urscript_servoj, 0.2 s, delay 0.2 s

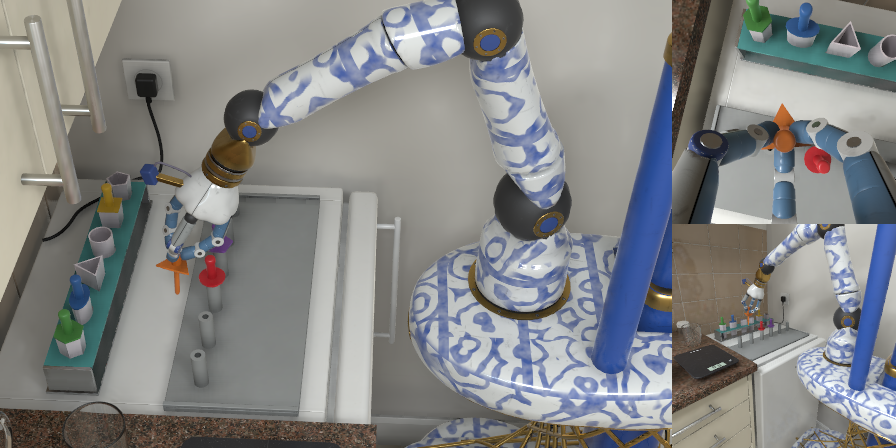R joints -22 12 -15 110 11 30 108, 572 88 1046, 47 11 -88, -24 -94 -25, 10, tips 0 -13 146, 12 7 146, -11 7 146. Torso joints 524. Base. Camera 278 1157 2091, 4 -74 -68, -100 -6 0
servoj([-0.3892, 0.2140, -0.2673, 1.9161, 0.1939, 0.5265, 1.8802])
rq_move(237)
set_thumb([0.000, -0.013, 0.146])
set_index([0.012, 0.007, 0.146])
set_middle([-0.011, 0.007, 0.146])
set_torso([0.524])
set_base([0.000, 0.000, 0.0000])

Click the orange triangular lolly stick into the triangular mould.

servoj([-0.2833, 0.4588, -0.2794, 1.5284, 0.1881, 0.7147, 1.9857])
rq_move(255)
set_thumb([0.000, -0.004, 0.141])
set_index([-0.001, 0.000, 0.139])
set_middle([0.001, 0.000, 0.140])
